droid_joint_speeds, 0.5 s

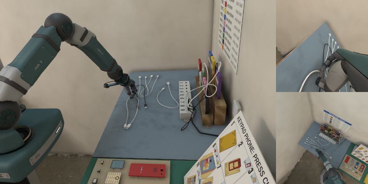R joints -64 50 95 -4 -24, 346 575 8, 26 -3 -97, 13 99 0, 0, tips 18 39 105, 19 52 106, 6 45 63. Torso joints 623. Base. Camera 601 -485 606, -19 87 -46, 98 16 -11

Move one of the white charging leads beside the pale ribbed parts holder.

[0.07, -0.36, 0.24, 0.12, 0.02, 1.00, 0.000, -0.002, 0.002, -0.001, 0.002, 0.004, 0.000, 0.000, 0.007, 0.000, 0.000, 0.000, 0.000]
